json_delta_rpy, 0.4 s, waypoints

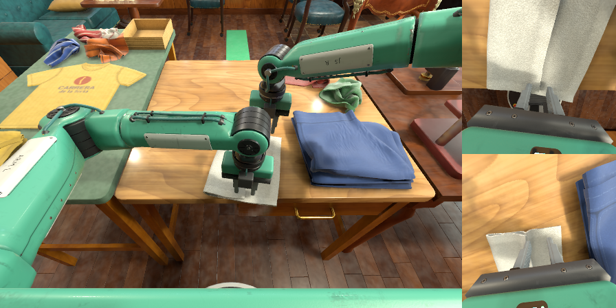R 621 -109 835, -1 0 -100, -16 -99 1, 33. L 417 -37 811, 0 0 -100, -16 -99 0, 32. Base. Head 0 50. Camera 133 -1 1296, 64 0 -77, 0 -100 0

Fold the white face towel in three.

{"right": {"position": {"x": -8.6, "y": -19.4, "z": -5.0}, "rotation": {"roll": 0.1, "pitch": 0.1, "yaw": -1.4}, "grip": 0.33}, "left": {"position": {"x": -2.7, "y": -42.9, "z": 5.6}, "rotation": {"roll": 0.1, "pitch": -0.4, "yaw": -0.8}, "grip": 0.31}, "base": {"forward": -0.1, "left": 0.1, "turn_left": 0.0}}
